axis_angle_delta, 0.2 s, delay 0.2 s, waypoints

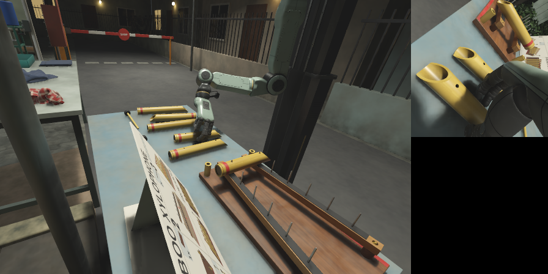R 424 64 30, 30 -4 -95, -16 98 -9, 46, tips 20 24 149, 31 89 150, 8 88 150, -13 48 80. Base. Camera 618 862 463, -24 -85 -48, -97 23 9

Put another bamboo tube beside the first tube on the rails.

position: 0.0 0.0 -0.2; rotation: -0.43 -0.86 0.28 0.1; gripper: 3.5; thumb: 0.0 0.5 0.0; index: 0.0 -0.8 0.0; middle: 0.0 -0.6 0.0; ring: 0.0 0.1 -0.1
base: 0.0 0.0 0.0
